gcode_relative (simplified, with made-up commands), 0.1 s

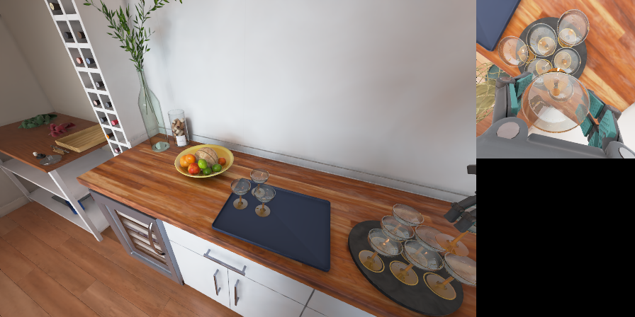R 673 -402 282, 1 1 -100, 40 -92 0, 88. Base. Camera 131 36 695, 75 35 -56, 42 -91 0

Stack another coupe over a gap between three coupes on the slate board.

G91 G1 X0.1 Y0.7 Z-3.5 A0.0 B0.0 C0.0 S78.6
